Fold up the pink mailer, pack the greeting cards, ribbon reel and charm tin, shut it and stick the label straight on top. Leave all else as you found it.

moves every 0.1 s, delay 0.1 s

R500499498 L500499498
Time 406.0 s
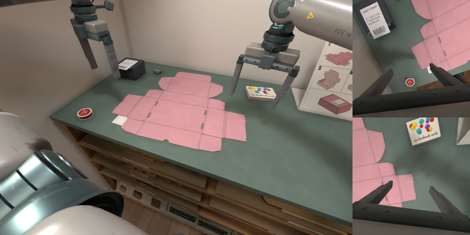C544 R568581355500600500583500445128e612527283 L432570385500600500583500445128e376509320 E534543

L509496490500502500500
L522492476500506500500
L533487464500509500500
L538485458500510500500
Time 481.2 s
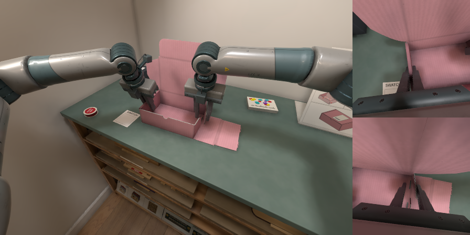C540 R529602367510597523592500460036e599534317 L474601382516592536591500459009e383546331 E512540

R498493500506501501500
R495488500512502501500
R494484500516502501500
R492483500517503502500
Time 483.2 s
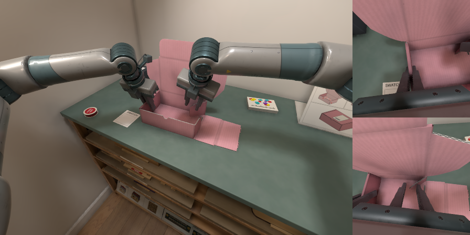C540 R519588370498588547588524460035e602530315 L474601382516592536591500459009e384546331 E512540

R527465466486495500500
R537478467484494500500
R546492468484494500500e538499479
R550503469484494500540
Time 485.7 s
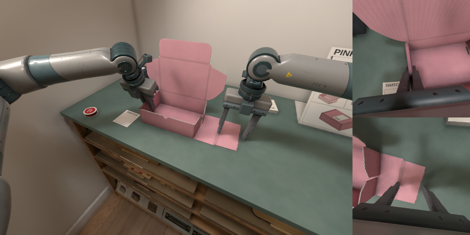C540 R553605346494600502595506470080e629542301 L474601382516592535591500459009e384545331 E512540

R495503503
R494501503
R493501504501499500500
R494500503507500499500
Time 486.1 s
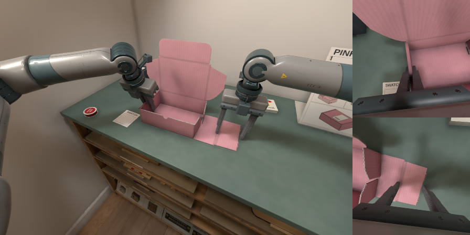C540 R551606347495600502595505470080e628542302 L474601382515592535591500459009e384545331 E512540

R497500502513500497500
R498499501518501495500
R498499501518502495500
R499499503513507497500
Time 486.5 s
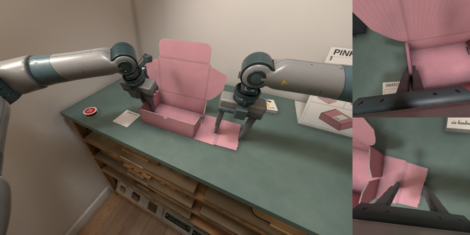C540 R551605347501598519595505469081e628540302 L474601383515592535591500459009e384545331 E512540

R499499505507513499500
R500500506503518501500
R501499505501518502500
R501495503498511505500
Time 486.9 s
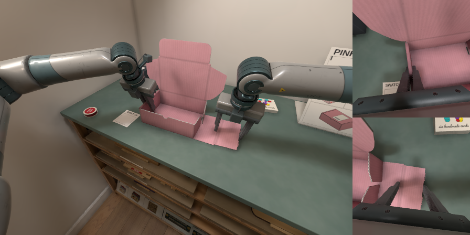C540 R551605349507597524589505454081e626539303 L474601382515592535591500459009e384545331 E512540

R499489501496503509500
R497482500494496513500
R495477500493492516500e519502485
R493471501493490518500
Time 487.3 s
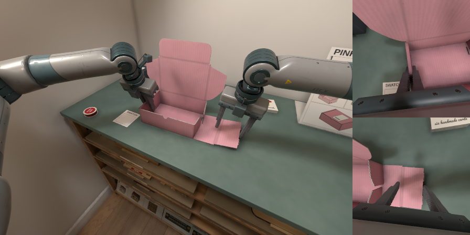C540 R551600349495598517588513454081e630540300 L474601382515592535591500459009e384545331 E512540

R491465502494491518500
R489461504497494515500
R486458506501497511490
R483459507505499507500
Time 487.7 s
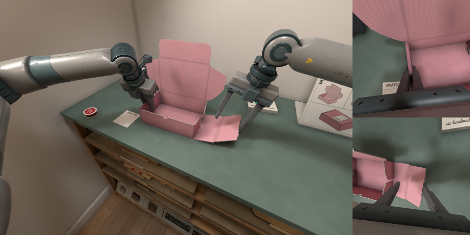C540 R548589350477597511588526460070e633539297 L474601382515592535591500459009e383546331 E512540

R479462509507501502480
R474467512507502496500
R468473514507503490485
R462480517506503485500e443461529
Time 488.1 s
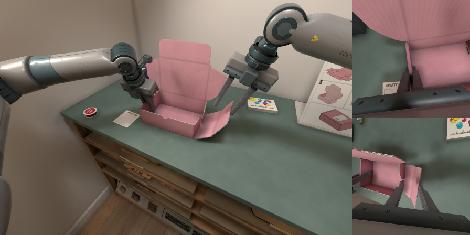C540 R539577354479596519588527461036e626531301 L474601382515592535591500459009e383546331 E512540

R459486518504503482494
R458493519502502482500
R464496516501501483500
R490493503502500488500
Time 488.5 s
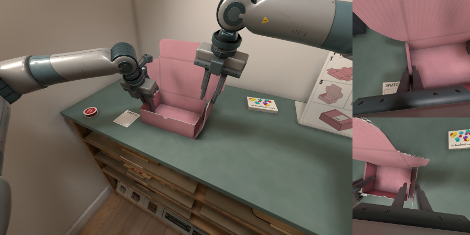C540 R526573360500598522591509459030e603519311 L474601382516592535591500459009e384545331 E512540

R520486488503500493500
R544484477504500496500
R553486472504500497500
R555494472503500497500
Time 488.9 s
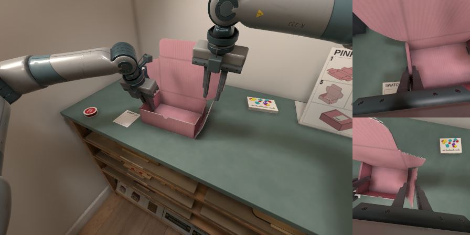C540 R536569354507596526591504459030e609515306 L474601382515592535591500459009e384545331 E512540

R555500472503501497500e548500469
R555506472503501497500
R554511472503500497500
R547524476502500497500
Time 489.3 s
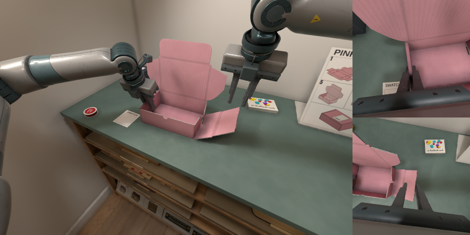C540 R554570345511595531591503459030e626516295 L474601382516592535591500459009e384545331 E512540

R538537481502500496500
R523550488502500496500
R511553494503500497500
R504539497502500498500e502519505
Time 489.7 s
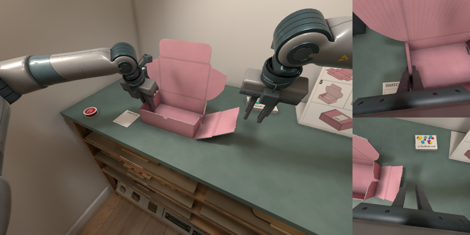C540 R564585340514593534591501459030e635525291 L474601382515592535591500459009e384546331 E512540

R501520499
R500506499
hold
hold
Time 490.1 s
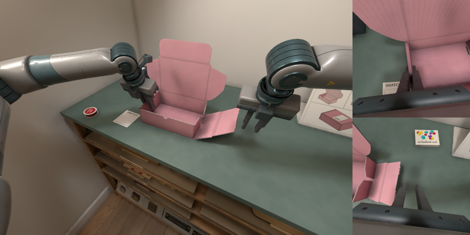C540 R564590340515593535591500459030e635527292 L474601382516592535591500459009e384546331 E512540

hold
R493501503
R486501507
R480492509
R478482510
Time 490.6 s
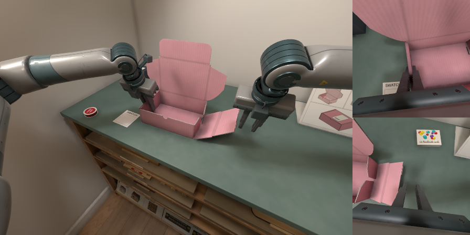C540 R560590342515593534591500459030e631527295 L474601382515592535591500459009e384545331 E512540

R477475510
R474474512
R467476515500500500500
R461478518
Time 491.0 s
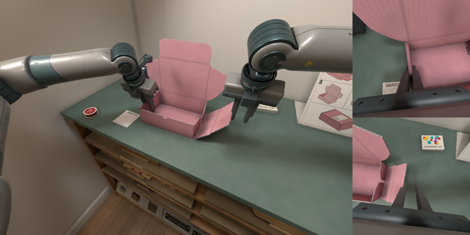C540 R552581346515593534591500459029e623521300 L474601383515592535591500459009e384546331 E512540

R457480519
R457483519e457485520
R460488518
R465493516500500500526
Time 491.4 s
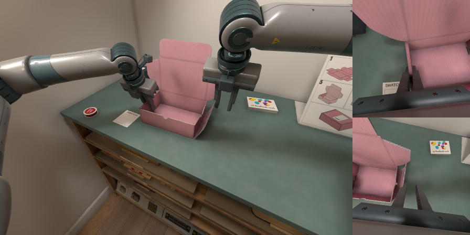C540 R538575352516593534591500459030e609516307 L474601382516592535591500459009e384545331 E512540

R473498512
R481502508
R483506507
R482510508
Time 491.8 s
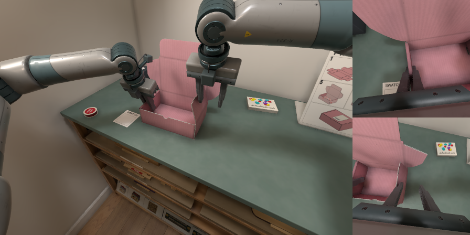C540 R530575356516593534591499459055e600515310 L474601382516592535591500459009e384545331 E512540

R480514509
R481518509
R484522507
R488524506
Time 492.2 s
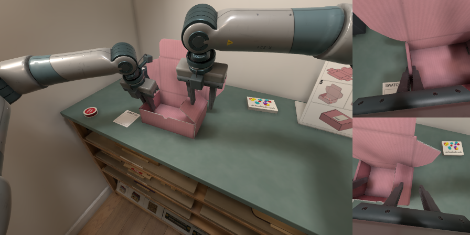C540 R523581359516593534591499459055e594519314 L474601382516592535591500459009e384546331 E512540

R493523507
R498521508501500501497
R502520507
R504520504500500500500
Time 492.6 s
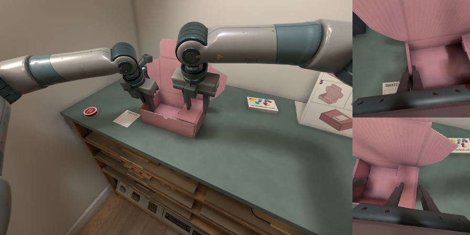C540 R521588361515593534591500459052e593523316 L474601382516592535591500459009e384546331 E512540

R505521501
R504520499500500500493
R505520498
R506519497500500500492
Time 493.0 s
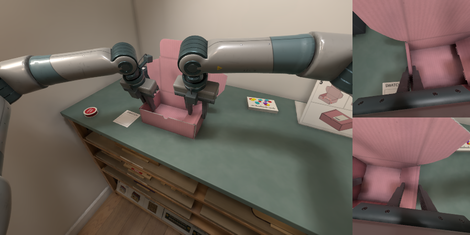C540 R522595361515593534591501459045e594527317 L474601382516592535591500459009e384546331 E512540

R507517497
R506515496500500499489
R505511497
R503507498500500500495
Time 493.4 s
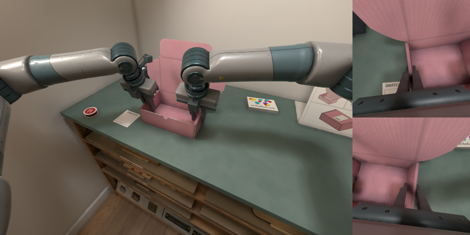C540 R524599361515592535591501459027e596530317 L474601382516592535591500459009e384546331 E512540

R505504498
R506503497499500499490
R507502497499500499490
R507501497498500498490
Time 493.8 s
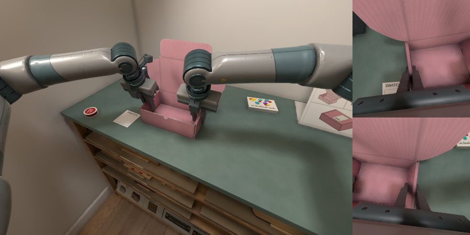C540 R524599360513592536591503459023e598530317 L475601382516592535591500459009e384546331 E512540

R507500497498500498490
R506500497498500497490
R505500497498500497490
R504501498499500498491
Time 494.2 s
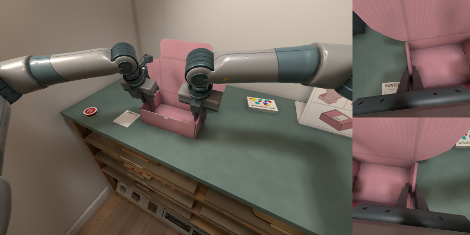C540 R525599360514593535591502459017e598530316 L475601382516592535591500459009e384546331 E512540

R504501498499500498492
R503501498499500498493
R503501499499500498493
R503501499499500498493
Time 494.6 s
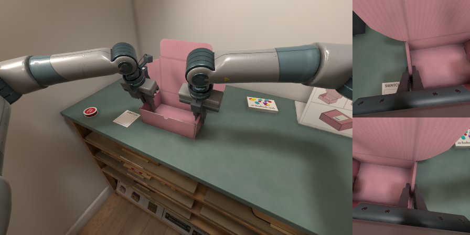C540 R525599360514593535591502459013e598530316 L475601382516592535591500459009e384546331 E512540

R502501499499500498494
R502501499499500498495
R501501499499500498495
R501501499500500499495
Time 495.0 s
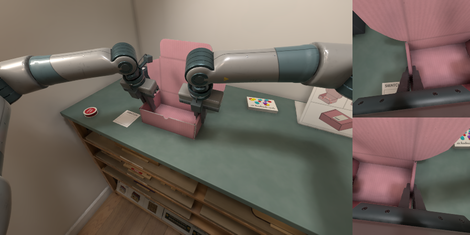C540 R526599360515593535591501459009e598530316 L474601382516592535591500459009e384546331 E512540

R501501499500500499495
hold
R501504500
R501508500
R501512500
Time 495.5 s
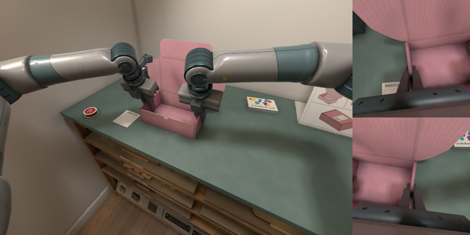C540 R526599360515593534591500459009e598530316 L474601382516592535591500459009e384546331 E512540

R501516500
R501521500
R501525500
R501525500
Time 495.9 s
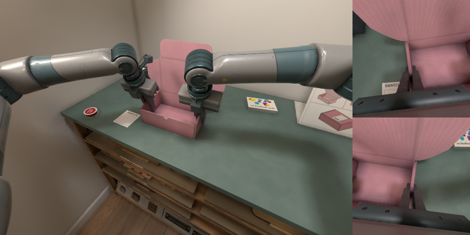C540 R526600360515592535591500459009e598531317 L475601383516592535591500459009e384546332 E512540

R501523500
hold
hold
hold
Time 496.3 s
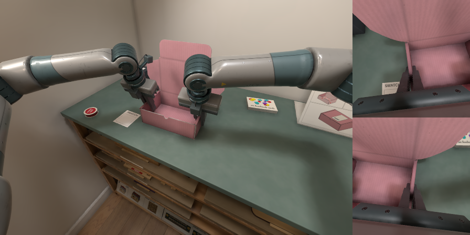C540 R526602360516592535591500459009e597532318 L475601383516592535591500459009e384546332 E512540

hold
R501515500
R501509500
R501503500499500500521
R501502500
hold
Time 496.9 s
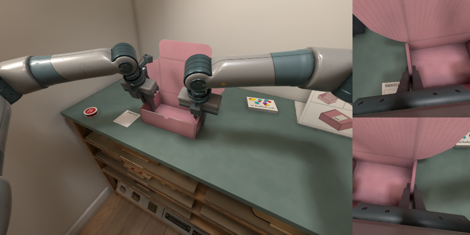C540 R526602360516592535591500459009e597531317 L475601383516592535591500459009e384546331 E512540

hold
hold
R500499499
R499495498
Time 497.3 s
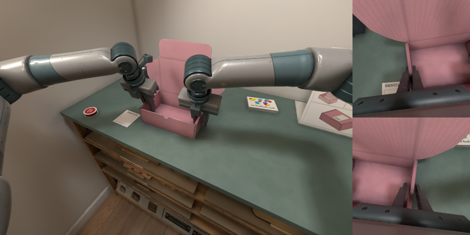C540 R526603360516592535591500459030e597532317 L474601382516592535591500459009e384545331 E512540

R498479494
R496462490499502502500
R495458488498506506500
R497464490496512510500e507483492
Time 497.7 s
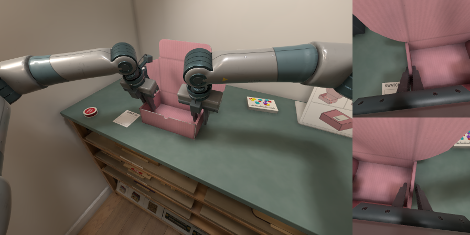C540 R525595358515593534591501458030e597526315 L474601382516592535591500459009e384546331 E512540

R499472492495515513500
R501475494494517514500
R505477496494517514500
R510479497494518514500
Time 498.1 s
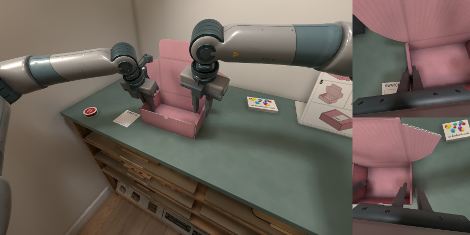C540 R524584355506596527581511442030e602523313 L474601382516592535591500459009e384546331 E512540

R516483499495518514500
R520487501495517515500
R522490503495517515500
R523492504495517515500
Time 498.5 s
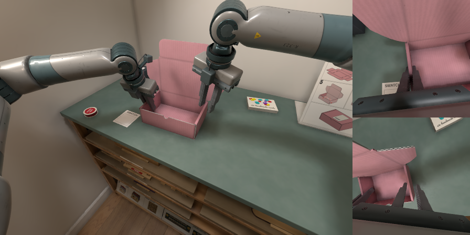C540 R529579355495598520565519426030e612525308 L474601382516592535591500459009e384546331 E512540

R524493504494517514500
R524494504494517514500
R524494505495518514500
R524494505495518514484
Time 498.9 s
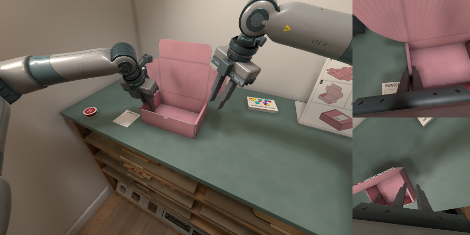C540 R537576357482597516544523413030e622530303 L474601382516592535591500459009e384546331 E512540

R524494507495517515500
R523495509495517515500
R521496513495517515500
R518497516494517514500
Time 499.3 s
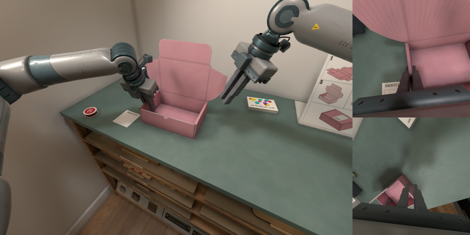C540 R545574359468593515521523405014e631535297 L474601382516592535591500459009e383546331 E512540

R515498519494517514500
R512498520495518514500
R512499521495518514500
R511499522495518514500
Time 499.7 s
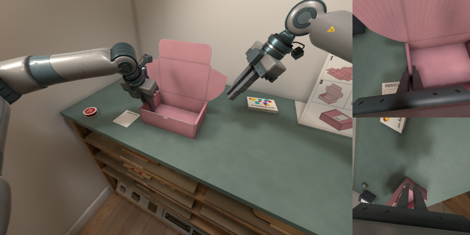C540 R550574366456588517497518402014e635540295 L474601382516592535591500459009e383546331 E512540

R509500523495517515500
R506500524495517515500e505512497
R499500522495517515500
R491499521495517514500
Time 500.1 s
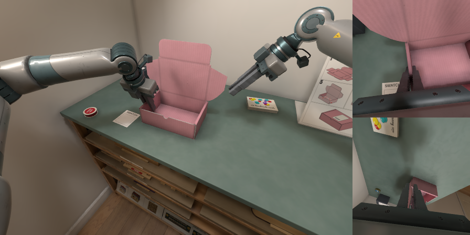C540 R553574374445581521475508404014e637544293 L474601382516592535591500459009e383546331 E512540

R476499520496514511500
R466500517498510507500
R469500503499505504500
R479500488500502502509
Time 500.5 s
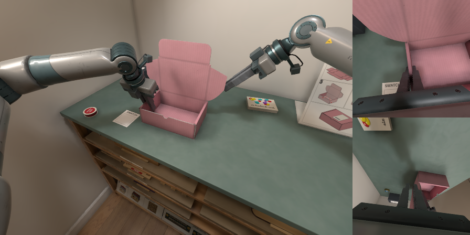C540 R545574380439575527460500408014e634546297 L474601382516592535591500459009e383545331 E512540

R488499481
R490499481500500500516 L500508499
R486499487
R481500492500500500505
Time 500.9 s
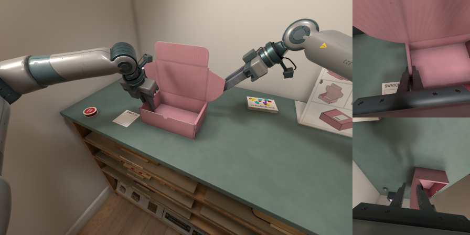C540 R540574375439575528459500409037e636545295 L474601382516592534591500458009e383546331 E512540

R476500497
R471500501
R471501505
R473501508500500500496
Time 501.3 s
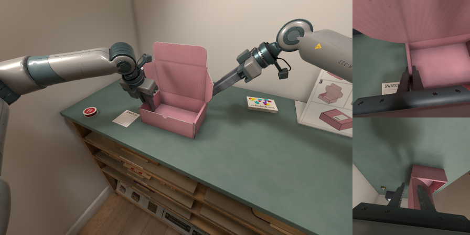C540 R533573374439575527459500409042e632545299 L474601382517592534591499458009e383546330 E512540

R476500511
R479500513501500501491
R483500516
R486500515
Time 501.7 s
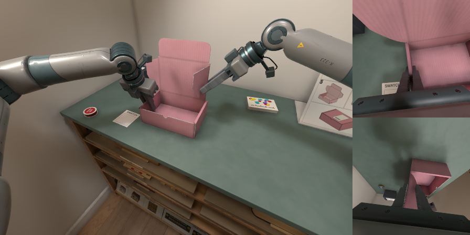C540 R526574378439575527459500409029e626544303 L474601382517592534591499459009e383546331 E512540

R491500512500500500500
R495500506
hold
R500499500500501500471
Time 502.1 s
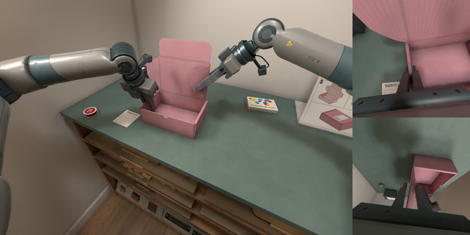C540 R523574381439574527459499409029e623544306 L474601382516592535591499459009e383546331 E512540

R500499500
hold
hold
R500500501501501500500
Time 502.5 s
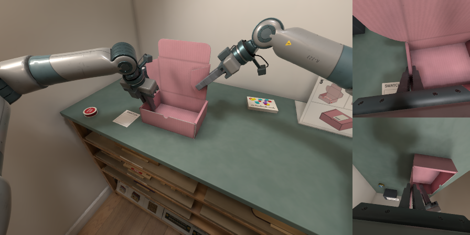C540 R523574381439575526460499409008e623544306 L474601382516592535591500459009e383546331 E512540

hold
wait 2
L499506498
L499504498499500500521
hold
